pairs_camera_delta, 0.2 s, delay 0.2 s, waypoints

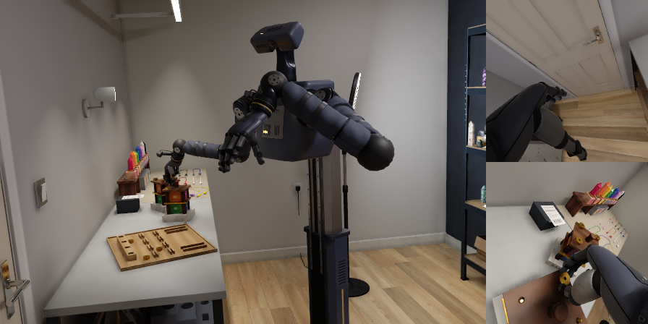R -365 106 2316, 5 99 16, -55 -11 83, 16, tips 13 32 124, 24 63 126, 7 63 125, -11 43 56, -22 42 51. L -2 4 1178, 7 99 16, 84 -14 52, 96, tips 15 12 123, 21 -106 124, 4 -106 125, -13 -107 122, -28 -104 102. Base. Camera 625, -6 -99 -16

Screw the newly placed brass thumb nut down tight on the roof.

R: position x=+2 y=+2 z=+0 rotation rx=+0.3 ry=+3.5 rz=+0.1 grip=-14 thumb thumb_x=+7 thumb_y=+22 thumb_z=-8 index index_x=-2 index_y=-13 index_z=-4 middle middle_x=-1 middle_y=-12 middle_z=-5 ring ring_x=+0 ring_y=+0 ring_z=+0 little little_x=+0 little_y=+0 little_z=+0 | L: position x=+0 y=+0 z=+0 | base forward=+0 left=+0 turn_left=+0.0
